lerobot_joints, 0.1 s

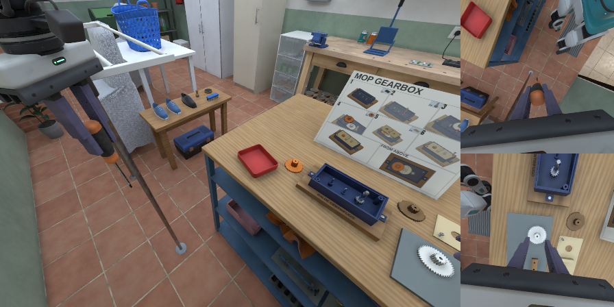R joints 89 103 -90 116 -90 89 -33, 295 -500 958, 0 0 -100, 71 -70 0, 41. L joints 122 56 -97 105 -67 103 131, 409 270 1139, 0 0 -100, -98 18 0, 29. Torso joints 396. Camera 152 3 1369, 71 2 -70, 3 -100 0
{"right_j1.pos": 89.1, "right_j2.pos": 103.3, "right_j3.pos": -90.0, "right_j4.pos": 116.1, "right_j5.pos": -90.2, "right_j6.pos": 89.0, "right_j7.pos": -32.6, "right_grip.pos": 32, "left_j1.pos": 121.8, "left_j2.pos": 55.6, "left_j3.pos": -97.2, "left_j4.pos": 105.5, "left_j5.pos": -67.3, "left_j6.pos": 103.4, "left_j7.pos": 131.1, "left_grip.pos": 23, "t1.pos": 396.4}

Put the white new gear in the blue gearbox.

{"right_j1.pos": 86.6, "right_j2.pos": 103.3, "right_j3.pos": -92.7, "right_j4.pos": 115.8, "right_j5.pos": -91.9, "right_j6.pos": 84.2, "right_j7.pos": -32.7, "right_grip.pos": 32, "left_j1.pos": 121.8, "left_j2.pos": 55.6, "left_j3.pos": -97.2, "left_j4.pos": 105.5, "left_j5.pos": -67.3, "left_j6.pos": 103.4, "left_j7.pos": 131.1, "left_grip.pos": 0, "t1.pos": 396.4}
